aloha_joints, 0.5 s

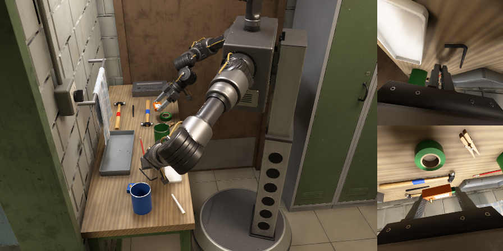R joints 54 29 -80 125 -54 -67 118, 480 -59 86, 64 36 -68, -49 87 0, 69. L joints 61 78 -109 122 -12 -6 53, 376 314 28, 35 -58 -73, 86 50 1, 7. Torso joints 757. Base. Camera -57 1333 971, 22 -80 -56, -97 -26 -1
[1.073, 1.357, -1.909, 2.128, -0.201, -0.097, 0.925, 0.07, 0.948, 0.514, -1.390, 2.184, -0.943, -1.171, 2.058, 0.63, 0.757, 0.000, 0.000, 0.000]

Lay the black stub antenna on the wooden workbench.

[1.062, 1.346, -1.913, 2.112, -0.202, -0.099, 0.921, 0.19, 0.951, 0.512, -1.390, 2.187, -0.953, -1.172, 2.068, 0.54, 0.756, 0.000, 0.000, 0.000]
